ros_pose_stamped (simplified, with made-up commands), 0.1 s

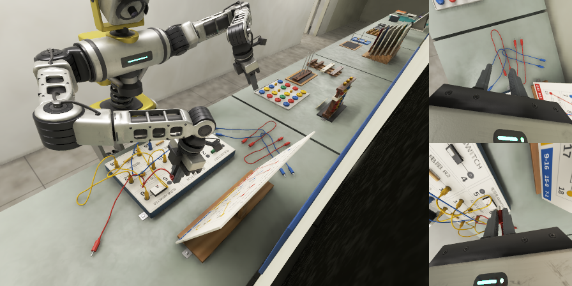R 448 -130 936, -18 -25 -95, 96 -24 -12, 11. L 379 329 1060, 24 41 -88, 86 -50 0, 37. Base. Camera 779 -411 1470, -44 60 -67, 74 66 11
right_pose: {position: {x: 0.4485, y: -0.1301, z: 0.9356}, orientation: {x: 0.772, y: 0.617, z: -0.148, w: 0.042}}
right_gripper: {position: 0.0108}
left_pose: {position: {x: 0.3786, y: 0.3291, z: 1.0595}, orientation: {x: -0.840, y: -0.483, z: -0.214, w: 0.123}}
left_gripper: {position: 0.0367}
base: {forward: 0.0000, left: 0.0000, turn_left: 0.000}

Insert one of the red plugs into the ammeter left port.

right_pose: {position: {x: 0.4190, y: -0.1099, z: 0.9337}, orientation: {x: 0.723, y: 0.649, z: -0.195, w: 0.134}}
right_gripper: {position: 0.0058}
left_pose: {position: {x: 0.3785, y: 0.3292, z: 1.0601}, orientation: {x: -0.840, y: -0.483, z: -0.213, w: 0.122}}
base: {forward: 0.0000, left: 0.0001, turn_left: 0.000}
